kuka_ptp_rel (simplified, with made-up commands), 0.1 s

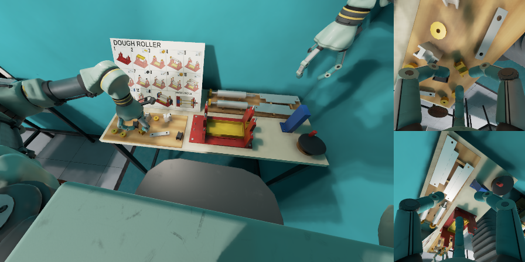R joints 113 31 -110 52 -110 118 -24, 622 -317 231, 0 0 -100, -100 -6 0, 66, tips 0 -41 146, 35 21 147, -35 20 147. L joints 79 66 -82 124 -131 110 -92, 390 321 43, 0 0 -100, -40 -92 0, 40, tips 0 28 132, 24 -14 133, -24 -14 133. Torso joints 307. Base. Camera 96 13 510, 56 10 -83, 18 -98 0

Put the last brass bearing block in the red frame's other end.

R: PTP_REL {A1 -0.09, A2 -0.23, A3 -0.06, A4 -0.38, A5 0.01, A6 0.05, A7 -0.19}
L: PTP_REL {A1 -0.59, A2 -0.12, A3 -0.17, A4 -0.33, A5 -0.22, A6 -0.66, A7 0.15}
L: GRIP(39.8)
